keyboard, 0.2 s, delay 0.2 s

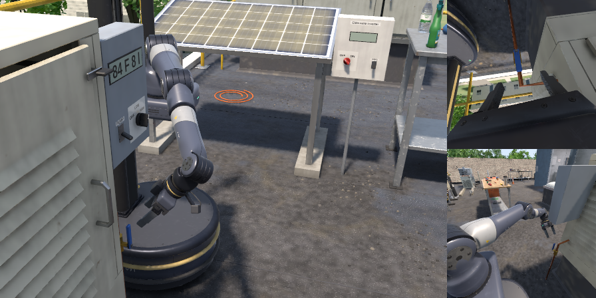R -212 745 1097, -68 73 10, -9 6 -99, 80. Camera 1425, 1 44 90, 100 -2 0

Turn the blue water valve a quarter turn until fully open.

esc
